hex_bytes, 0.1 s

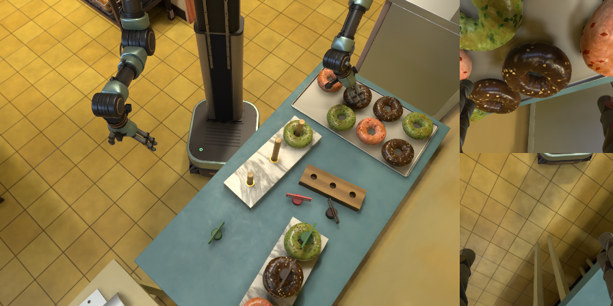R -367 1006 530, 0 100 0, 99 0 -10, 126, tips 0 -75 146, 12 74 147, -12 74 147. L 463 1088 813, 52 84 14, -26 0 97, 126, tips 0 75 146, 12 -74 147, -12 -74 147. Base. Camera 1190, -3 90 44, 100 3 0

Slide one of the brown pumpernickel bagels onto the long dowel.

8008008008008008000008008008008008008008008008007EF80183380080080000F8007F480080080C80080080C800800800800
